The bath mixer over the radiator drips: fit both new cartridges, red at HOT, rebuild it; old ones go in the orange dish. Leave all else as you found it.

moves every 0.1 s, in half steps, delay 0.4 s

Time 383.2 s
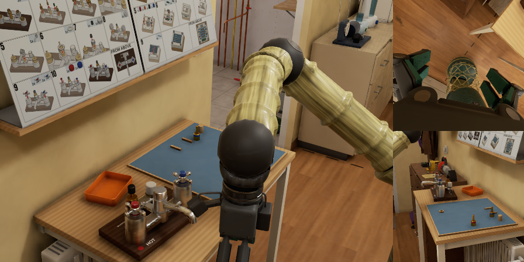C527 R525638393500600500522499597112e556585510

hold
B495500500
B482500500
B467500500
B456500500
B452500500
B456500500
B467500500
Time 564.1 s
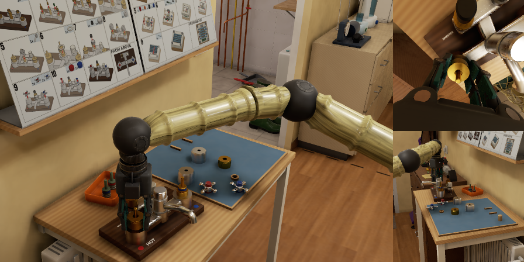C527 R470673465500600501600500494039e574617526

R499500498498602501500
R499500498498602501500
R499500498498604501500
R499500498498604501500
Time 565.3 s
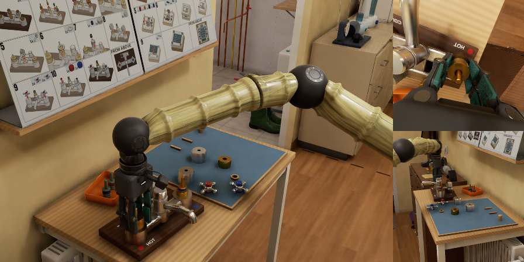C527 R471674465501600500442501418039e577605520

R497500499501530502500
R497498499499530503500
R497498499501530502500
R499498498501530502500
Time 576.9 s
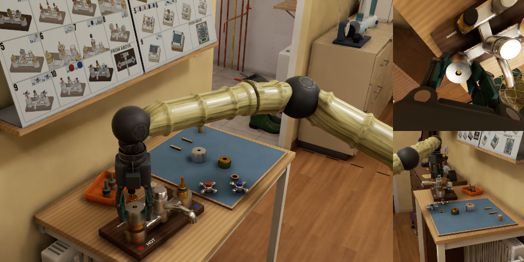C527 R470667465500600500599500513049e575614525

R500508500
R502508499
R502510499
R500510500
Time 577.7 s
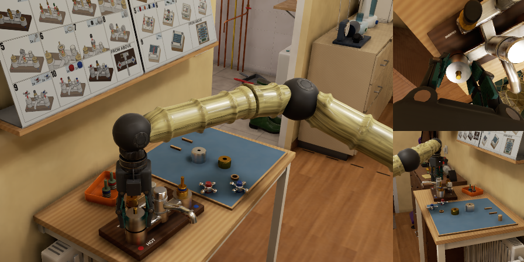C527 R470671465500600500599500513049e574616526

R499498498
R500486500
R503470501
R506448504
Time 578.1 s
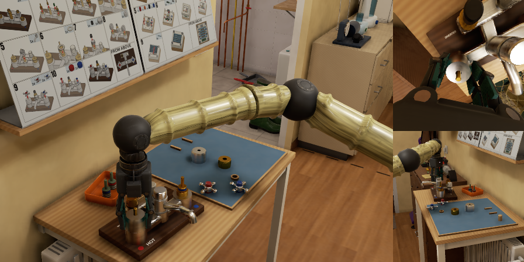C527 R470672465500600500599500513049e574617526

R512430512
R526426534
R545438557
R558464575
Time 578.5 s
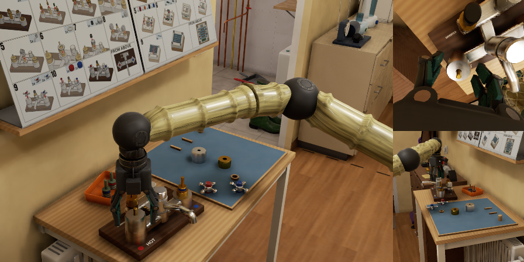C527 R470669465500600500599500513072e575615526

R565488581
R568498583
R568500583
R566502584
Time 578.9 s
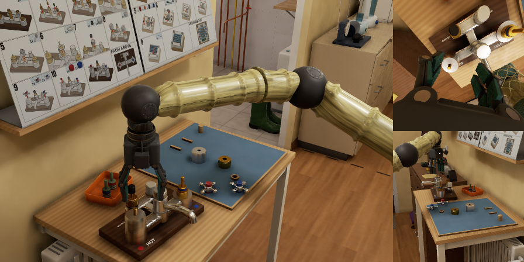C527 R476655472499600500599501513072e581608532

R566506584
R568514583
R566520580
R560536576
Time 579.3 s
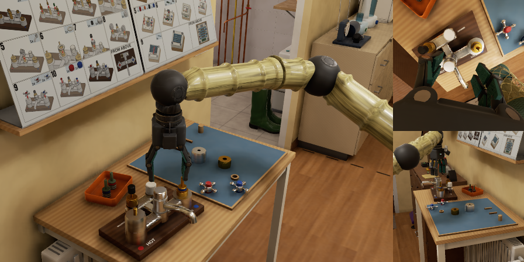C527 R491653490499600500599501513072e595607550

R555554569499502498500
R546568558
R538572545e538542540
R521560523
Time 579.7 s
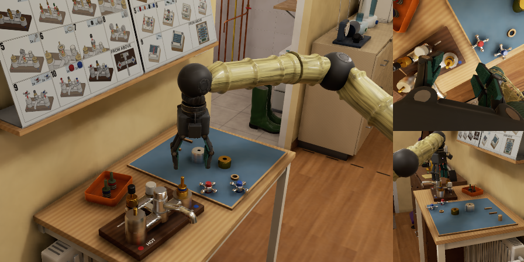C527 R505656508499600500599501513072e611610567

R508546507
R500524500
R499506498502500499500
hold
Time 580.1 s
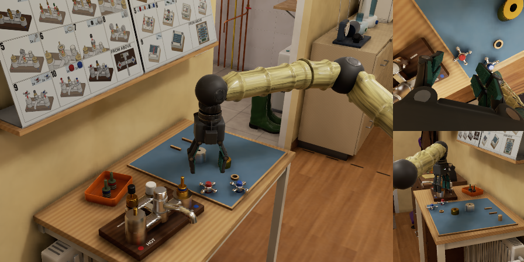C527 R516670522499600500599501512072e622618578

hold
hold
R500512500
R500526500500498500500
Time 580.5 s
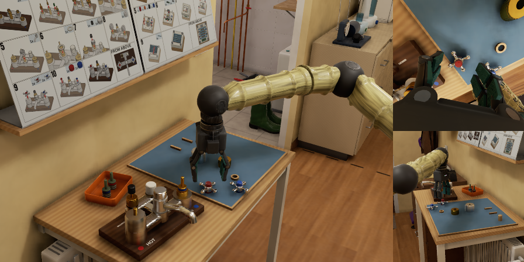C527 R517676523500600500599500512072e623620579

R502538499
R501540497500498500500
R499532498
R500522500
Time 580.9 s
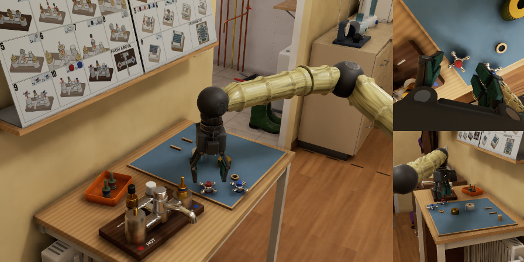C527 R517678523500600500599500512072e623620579

R502510499
hold
hold
R499500498500500500460
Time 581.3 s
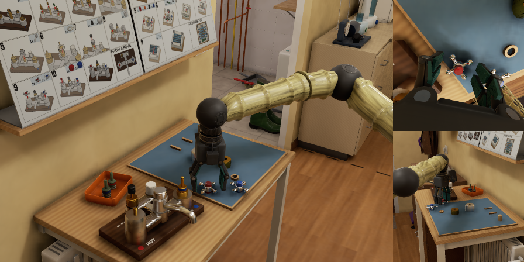C527 R516685523500600500599500513072e622623580

R500500500500500500460
R500500500500500500460
R502500499500500500460
R501496497500500500490
R499482498500500500490
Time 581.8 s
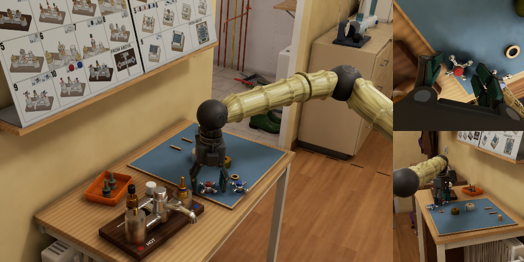C527 R517686523500600500599500513069e622624580

R496462495500500500490
R488438483
R479418472
R472410462e468468468
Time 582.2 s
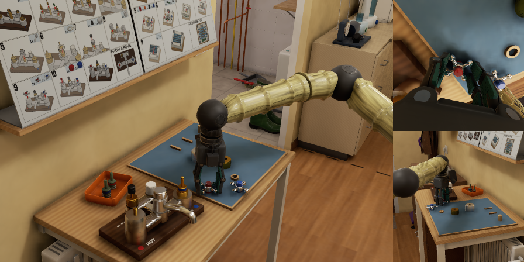C527 R517686523500600500599500513049e623624580

R468410457e463464462
R464412455e460458454
R463418451
R452444438
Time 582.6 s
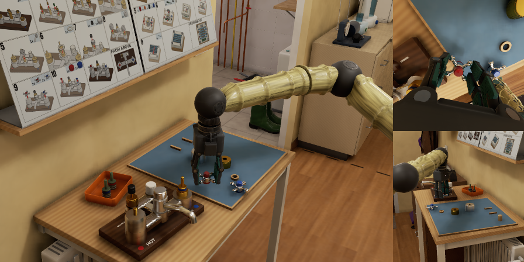C527 R514674520500600500599500513049e620618577

R440472426
R435490418500502500500
R435494418
R436494417
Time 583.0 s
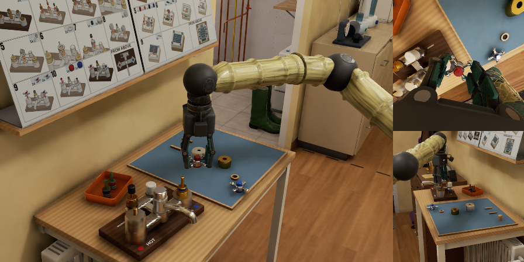C527 R506655510500600500599500513049e612610567

R436498417
R435500418
R435502418
R440510424
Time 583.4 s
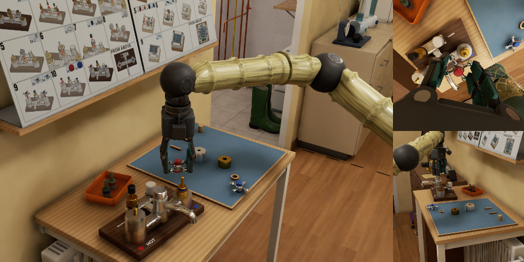C527 R493651493501600500599499512049e597606552

R446518432
R463528457
R483532481
R497522497
